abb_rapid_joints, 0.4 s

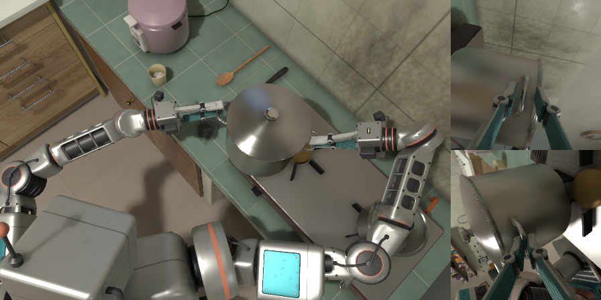R joints 73 117 -46 73 -66 134 -39, 367 -637 298, 36 77 -52, -31 -43 -85, 7. L joints 112 -9 -82 73 -40 17 30, 542 -384 299, -7 -100 0, 0 0 100, 32. Torso joints 137. Camera 111 -254 1195, 31 -12 -94, -26 -96 4
T_ROB_R: MoveAbsJ [73.2,117.1,-46.1,72.9,-65.8,134.4,-39.0], vmax, fine, tool0;
T_ROB_R: g_MoveTo 7.1;
T_ROB_L: MoveAbsJ [112.2,-8.8,-81.6,73.2,-39.8,16.8,30.0], vmax, fine, tool0;
T_ROB_L: g_MoveTo 31.9;
Set_torso [137.5];

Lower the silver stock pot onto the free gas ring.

T_ROB_R: MoveAbsJ [72.9,117.4,-46.5,70.9,-66.7,135.9,-41.1], vmax, fine, tool0;
T_ROB_R: g_MoveTo 0.0;
T_ROB_L: MoveAbsJ [112.2,-5.7,-81.4,75.9,-39.8,17.4,29.9], vmax, fine, tool0;
